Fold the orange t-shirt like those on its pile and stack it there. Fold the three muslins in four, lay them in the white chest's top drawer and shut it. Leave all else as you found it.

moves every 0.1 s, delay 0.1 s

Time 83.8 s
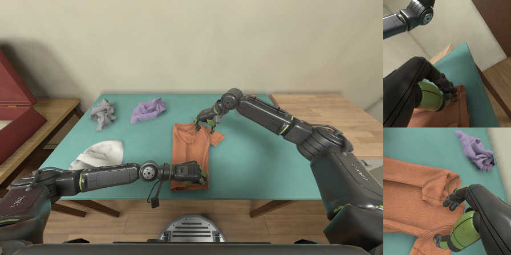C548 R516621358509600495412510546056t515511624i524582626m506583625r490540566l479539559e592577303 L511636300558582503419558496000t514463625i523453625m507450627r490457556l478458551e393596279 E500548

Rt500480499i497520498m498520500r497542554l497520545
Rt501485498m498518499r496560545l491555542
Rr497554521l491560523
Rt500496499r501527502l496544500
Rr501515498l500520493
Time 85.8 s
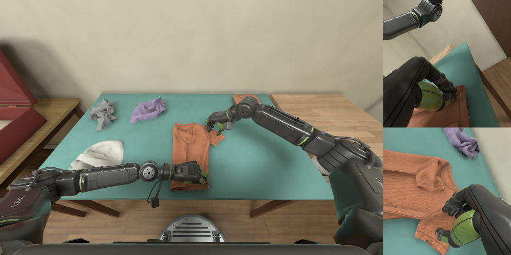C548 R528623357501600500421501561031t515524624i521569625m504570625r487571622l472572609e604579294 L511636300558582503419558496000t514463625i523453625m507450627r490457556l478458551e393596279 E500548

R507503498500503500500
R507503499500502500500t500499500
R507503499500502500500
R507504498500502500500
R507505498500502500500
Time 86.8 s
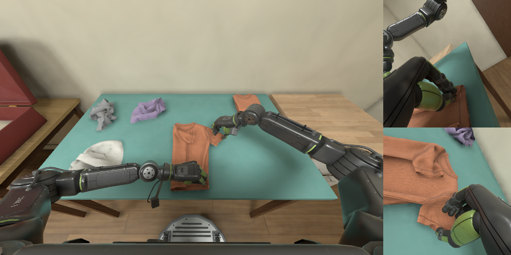C548 R535629357500600500426500567030t515524624i521569626m504569625r487570622l472572609e608581289 L511636300558582503419558496000t514463625i523453625m507450627r490457556l478458551e393596280 E500548

R501501499
hold
hold
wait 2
R498499499
hold
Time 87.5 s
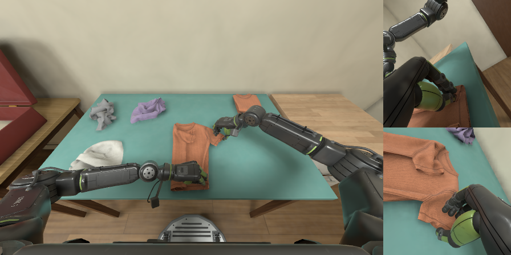C548 R536631357500600500426500568030t515524624i521569626m504569625r487570622l472572609e608581288 L511636300558582503419558496000t514463625i523453625m507450627r490457556l478458551e393596279 E500548

hold
hold
R500503500
R501507502500501499500e499500501
R501509502e498500502
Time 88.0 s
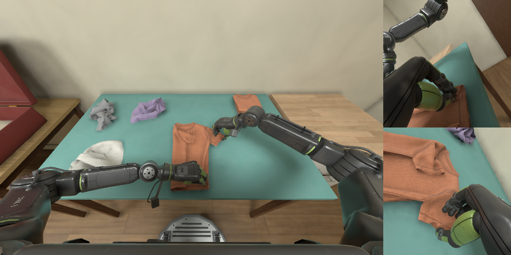C548 R536632357500600500426500568030t515524624i521569626m504569625r487571622l472572609e608582288 L511636300558582503419558496000t514463625i523453625m507450627r490457556l478458551e393596280 E500548

R501508502
R501509502
R501508502
R500505501
hold
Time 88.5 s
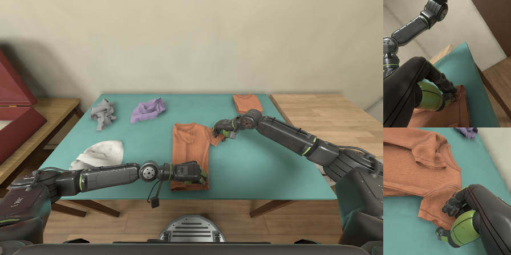C548 R537637359501600500427501568030t515524624i521569626m504569625r487570622l472572609e607583289 L511636300558582503419558496000t514463625i523453625m507450627r490457556l478458551e393596279 E500548

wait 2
R500499499
R500500499
R500501499
R500501499
R500501499i500501500
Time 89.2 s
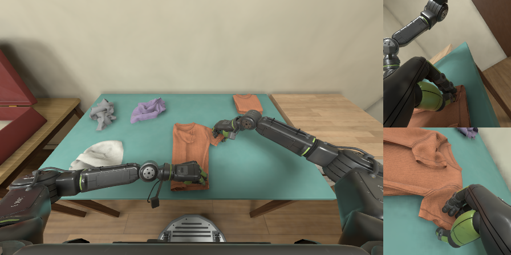C548 R536638359501600500427500568030t515524624i521569626m504569625r487570622l472572609e607583289 L511636300558582503419558496000t514463625i523453625m507450627r490457556l478458551e393596279 E500548

R500502499
hold
R500502499500500500500i501501500
Ri501502500m500501500
hold
hold
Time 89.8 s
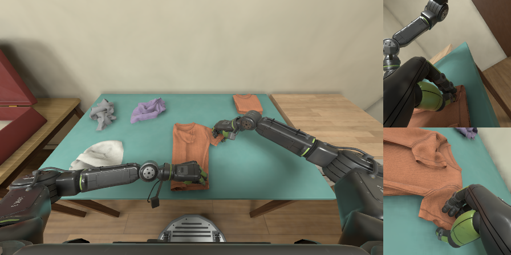C548 R536638359500600501427500568030t515524624i521569625m504569625r487570622l472572609e607584289 L511636300558582503419558496000t514463625i523453625m507450627r490457556l478458551e393596280 E500548

Rt500505500i500497500m500496500r500495500l500495500
hold
Rr500494500l500495500
Rt500504500i500496500m500496500r500494500l500495500
Rt500504500m500496500r500494500l500495500
Rt500504500i500497500r500494500l500495500
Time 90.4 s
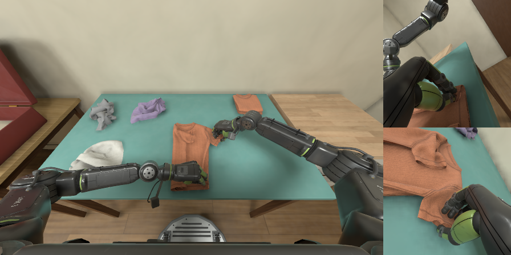C548 R536638359500600501427499568020t515530624i521565625m504564625r487563622l472565609e607584289 L511636300558582503419558496000t514463625i523453625m507450627r490457556l478458551e393596280 E500548

Rt500504500i500497500m500496500r500494500l500495500
Rt500504500i500497501m500496501r500494500l500495500
R501502498t500504500i500497501r500494500l500495500
Rt500504500i500496500m500496500r500494500l500495500
Rt500504500i500494500m500495500r500494500l501495500
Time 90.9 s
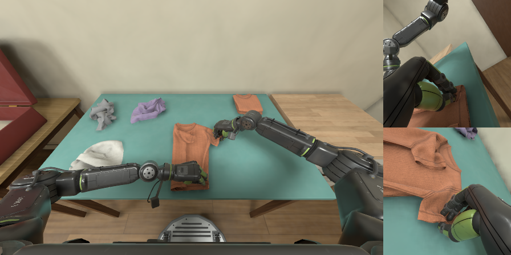C548 R536638359500600501427499568009t515535624i521560626m504558625r487554622l472558609e607584289 L511636300558582503419558496000t514463625i523453625m507450627r490457556l478458551e393596280 E500548

R501502498t500505500i500494500m500495500r500494500l501495500
Rt500505500i500495500m500495500l500495500
Rt500505500i500494500m500495500l500495500
Rt500507499i500494499m500494499
Rt500508499i500493498m500494499
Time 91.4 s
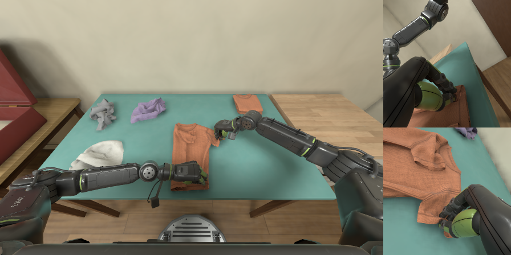C548 R536638359500600501427499568000t515538625i521554626m504552626r487547622l472550609e607584289 L511636300558582503419558496000t514463625i523453625m507450627r490457556l478458551e393596280 E500548

Rt500510497i499493498m500497499
Rt502524491i499488496m500494497
R501502498t504537483i498482492m501491495
Rt505539480i497479490m501489494
hold
hold
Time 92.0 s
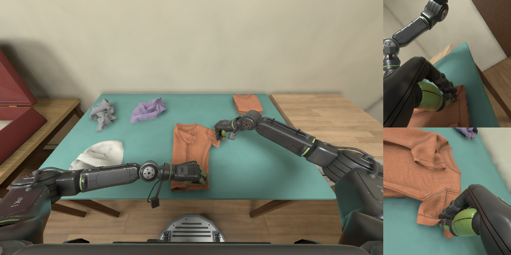C548 R536638359500600501427500568000t515540626i521552626m504551626r487547622l472549609e607584289 L511636300558582503419558496000t514463625i523453625m507450627r490457556l478458551e393596280 E500548

Rt504537481
Rm502491495
R500501498
Ri496479490
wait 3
R500502499
hold
hold
R500496499499497499500
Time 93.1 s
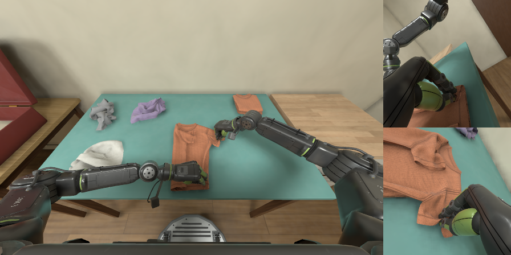C548 R536638359500600500427500568000t515542625i522552626m502548625r487547622l472549609e607584289 L511636300558582503419558496000t514463625i523453625m507450627r490457556l478458551e393596280 E500548

R498490500499494498500
R496483502498491498500
R494478503498489498500
R492478502498488497500
R491480502497489497500
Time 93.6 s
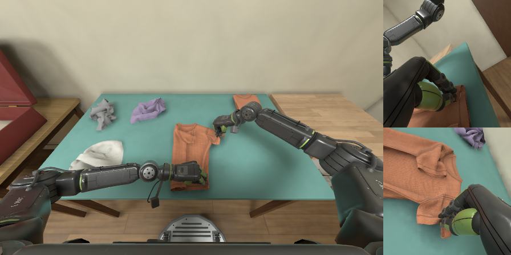C548 R535631360504600498418504556000t515542625i522552626m502548625r487547622l472549609e605581292 L511636300558582503419558496000t514463625i523453625m507450627r490457556l478458551e393596279 E500548

R490482502498490496500
R489484502498490496500
R487485502498491496500
R485486502498491496500
R482487502498491495500
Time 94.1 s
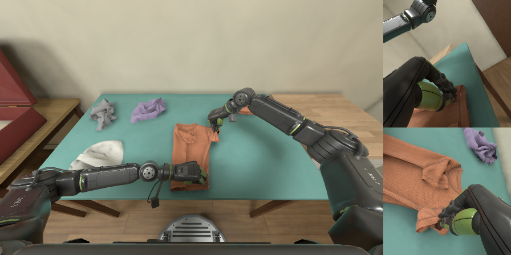C548 R529622361512599495409513539000t515542625i522552626m502548625r487547622l472549609e597576300 L511636300558582503419558496000t514463625i523453625m507450627r490457556l478458551e393596279 E500548

R481488501498492495500
R478489501498493495500
R478490501499494495500
R482493501499495496500
R488496500500496497500
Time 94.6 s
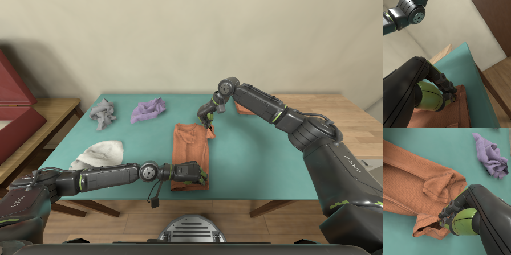C548 R519617362521598494406522527000t515543625i522552626m502548625r487547622l472549609e585571308 L511636300558582503419558496000t514463625i523453625m507450627r490457556l478458551e393596279 E500548

R494497499500498499500
hold
hold
R500499499
hold
hold
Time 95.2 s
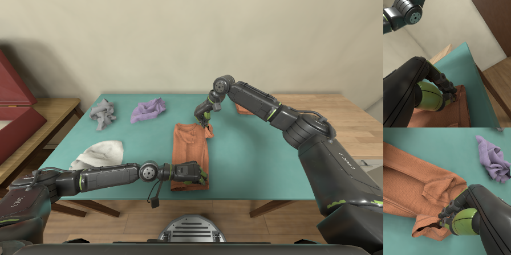C548 R516616362524597494406525523000t515543625i523552626m502549625r487547622l472549609e581570310 L511636300558582503419558496000t514463625i523453625m507450627r490457556l478458551e393596279 E500548

R497499500500499499500
R491500500500498498500
R485501500500497497500
R481502500499495496500
R479504500499495495500e472493509
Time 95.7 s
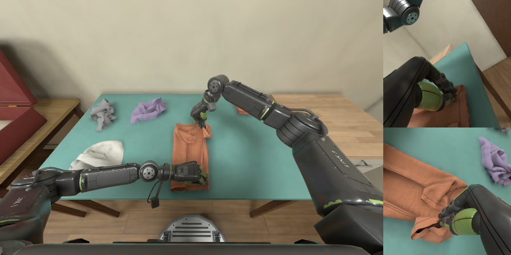C548 R511617363527596494406528519000t515544625i523553626m502549625r487547622l472549609e576570312 L511636300558582503419558496000t514463625i523453625m507450627r490457556l478458551e393596279 E500548

R479505500500495494500
R480505499500495495500
R482507499499496495500
R484508499500496495500
R485509499500496495500t504534482
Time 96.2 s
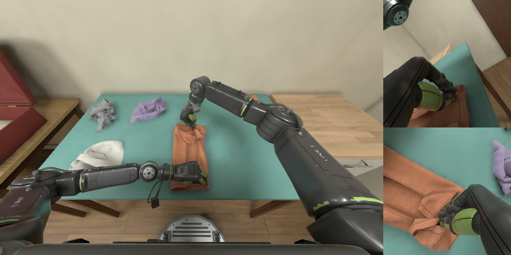C548 R500621363538592495408538510000t515544625i523553626m502549625r487547622l472549609e561568315 L511636300558582503419558496000t514463625i523453625m507450627r490457556l478458551e393596279 E500548

R485510499500497495500
R485512499500497496500
R487515499500497496500
R488517498500497495500
R491515498500498496500
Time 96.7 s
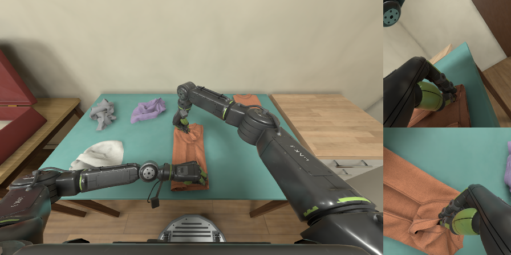C548 R493628363546589497412547505000t515544624i523553626m502549625r487547622l472549609e547569315 L511636300558582503419558496000t514463625i523453625m507450627r490457556l478458551e393596279 E500548

R494511498500499497500
R497506499
R499502499501499500500
R501499499
hold
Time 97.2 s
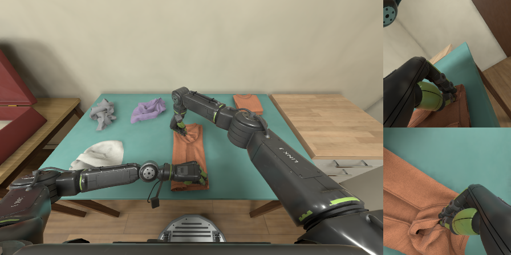C548 R490633363550587499413550503000t515544624i523553626m502549625r487547622l472549609e539571313 L511636300558581503419558496000t514463625i523453625m507450627r490457556l478458551e393596279 E500548

hold
hold
hold
R502499499
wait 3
R500499499t503528486i497481492m503494497r500502500l499502500 Lt505466484i496511494m498515490r500501501
R500500499t501508495i498497498m501504499r500507500l499509501 L500498499t503485493i499498499m499501495r500500503l500501501
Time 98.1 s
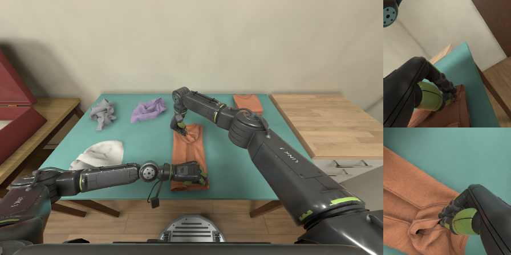C548 R490633363550587499413550503000t515544624i523553626m502549625r487547622l472549609e540571313 L511636300558581503419558496000t514463625i523453625m507450627r490457556l478458551e393596279 E500548

R499500499t500487500i499511499m501516501r499517500l499519500 Lt501505498i501483502m500487498r500502508l500501505
R499500498t501480500i501515499m501516500r500518500l500517500 L501498499t501512500i501481501m500485499r500502508l501502507
Rt501478500i500514498m502517500r501514500 L501498498500500501500t501516501i500482500m500484500
R500500499499500500500t500487501i500509500m501508500r501508500l501507500 L501497498t500510501i500491499m500491500r500501503l500501504
Rt500497500i500503500m500503500l501504500 Li500498499m500497500
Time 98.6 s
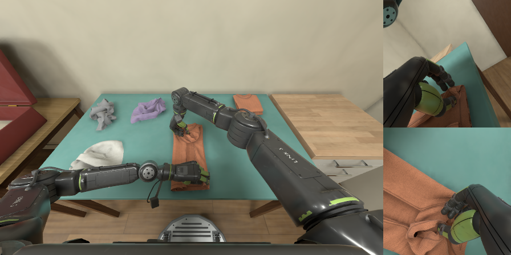C548 R490633363550587499413550503023t515528624i521566625m504566625r487565622l471567609e539571313 L511636300557582503418558495021t515471624i524434626m506435625r490459564l479460558e393595280 E500548

R499500499 L500498499i500501500l500500501
Ri500499500m500499500 L500498499r500500501
R500500499 L500498499
L501498499
Lt500499500
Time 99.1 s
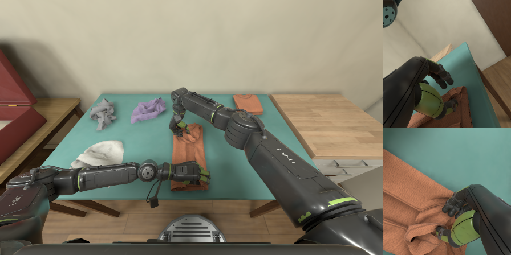C548 R489634363550587498413550502029t515525624i521569625m504569625r488569622l472571610e537571313 L511635300557582503418557495027t515475624i524432625m506432625r490460566l479461559e392595280 E500548

hold
hold
R491498499 L495498499
R482496499 L488496499
R483492498501501500500 L481494499500499501500
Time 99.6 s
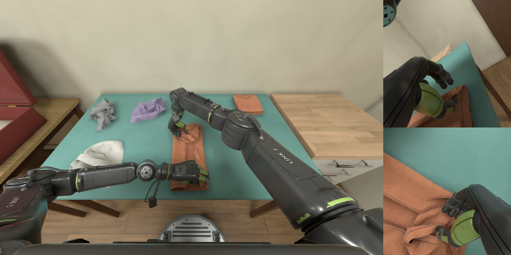C548 R486634363550587498413550502029t515525624i521568625m504568625r488569622l472571610e534571312 L509634300557582503418557495026t515474624i524432625m506432625r490460566l479461559e391594279 E500548

R491489498501502501500 L478491499
R500485499501504505500 L479489500499497504500
R508481499501507508500 L482487501499494507500
R512480499501508509500e541496509 L485486501499493509500
R512480498501509510500e540494508 L487486501499492509500
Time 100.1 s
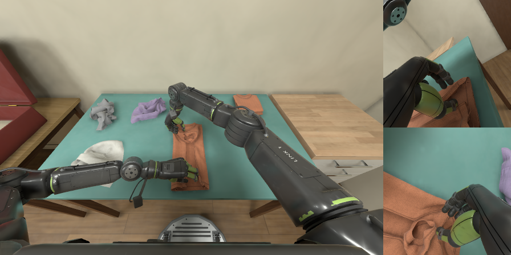C548 R484626363542590496410543510029t515525624i521568625m504568625r487569622l472571610e537569313 L497629300551586506415551489026t515474624i524432625m506432625r490460566l479461559e383586275 E500548

R512480497502510511500e541497505 L486487501498490510500
R513479496503512511500 L484487502497489511500
R515482496502512511500 L484487504497488511500
R517487496502512509500 L485488504497488509500
R517492495502511507500 L485490504498489508500
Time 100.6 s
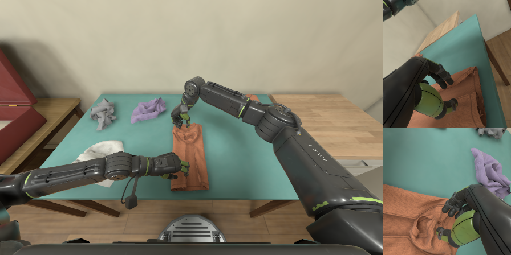C548 R489617362524597493407525528029t515525624i521568625m504568625r487569622l472571610e561568315 L488624302533594510410535472026t515474624i524432625m506432625r490460566l479461559e379582270 E500548

R517494493502511505500 L485491503498490507500
R518495491502511505500 L486492502497489506500
R521496489502511505500 L486492503497489506500
R523496487502511504500 L489494504497492505500
R524496486503511504500 L494496502498496503500
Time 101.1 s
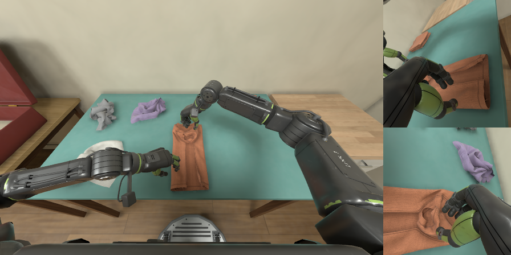C548 R500614357511599494415512550029t515525624i521568625m504568625r487569622l472571610e579570311 L478619305518598510416521451026t515474624i524432625m506432625r490460566l479461559e376579267 E500548

R519497488502508503500e526499489
R509498493
R502498498500501500500
hold
hold
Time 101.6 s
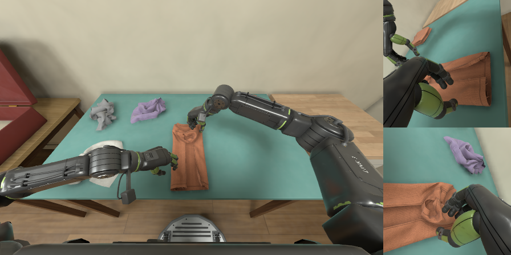C548 R505613354507600496420508559029t515525624i521568625m504568625r487569622l472571610e589570307 L477618305516598509416519449026t515474624i524432625m506432625r490460566l479461559e376578267 E500548

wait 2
L501499499t500504501i500495502m500498501r500500501
Lt500516502i499485502m500488502r500502512l501502505
Lt500528501i498472501m499479503r498492537l501500525
Lt501530499i497471498m498467500r497461553l497477546
Lt500525497r495435542l491443541
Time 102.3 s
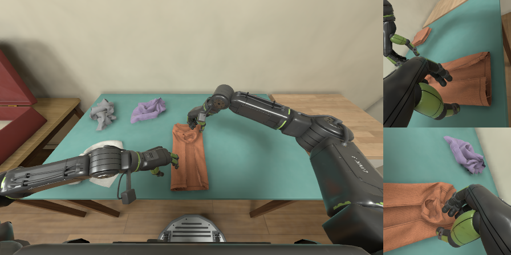C548 R505613354507600496420508559029t515525624i521568625m504568625r487569622l472571610e589570307 L477619305516598509416519449053t515487626i523417628m506421627r490462580l480463567e376578267 E500548

Lt500514497i499488497m499482497r499448521l491440520
Lr501471502l496459498
Lr501487498l500482493
R501499498t500498500i500503500m500503500r500503500l500503500 Lt500495501i500508501m500506500r500500498l501510502
R503499493500499500500 Lt500489501i500512501m500512500r500508499l501522505
